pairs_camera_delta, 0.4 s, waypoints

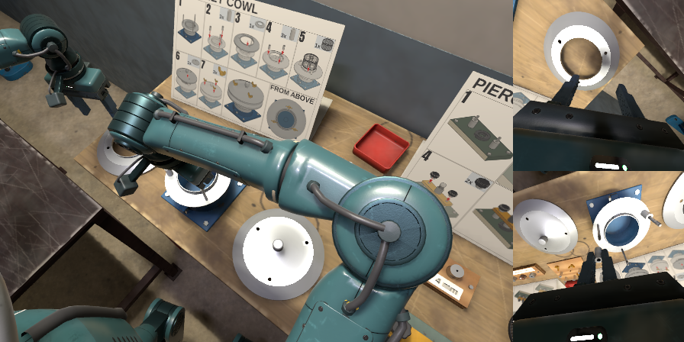R -100 6 586, 20 30 93, -79 -51 34, 12. L -374 -142 760, 6 49 87, -98 -16 15, 68. Base. Camera 690, -5 -49 -87

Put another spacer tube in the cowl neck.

R: position x=-14 y=+9 z=+3 rotation rx=+0.0 ry=-0.2 rz=+0.1 grip=-4 | L: position x=+0 y=+0 z=+1 | base forward=+0 left=+0 turn_left=+0.0
